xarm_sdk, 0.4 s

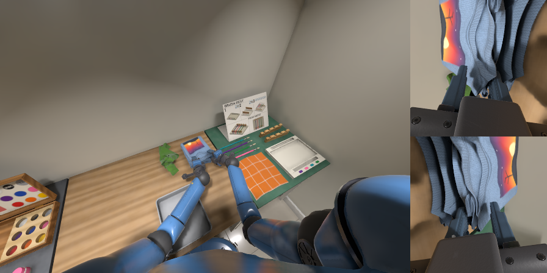R 642 -149 69, 75 38 -54, 48 24 84, 35. L 607 -35 69, 84 11 -53, -52 -6 -85, 35. Base. Camera 108 -14 845, 67 -12 -74, -18 -98 0
right.set_servo_cartesian([642.0, -148.9, 68.8, 122.4, -0.1, 117.0])
right.set_gripper_position(316)
left.set_servo_cartesian([607.1, -34.6, 68.7, -121.8, 0.2, -82.7])
left.set_gripper_position(314)
base.move(0.0, 0.0, 0.0)

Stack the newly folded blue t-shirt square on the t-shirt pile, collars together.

right.set_servo_cartesian([625.1, -155.6, 68.5, 122.4, -0.1, 117.0])
right.set_gripper_position(318)
left.set_servo_cartesian([589.2, -39.1, 68.5, -121.9, 0.2, -82.7])
left.set_gripper_position(318)
base.move(-0.1, 0.0, 0.0)
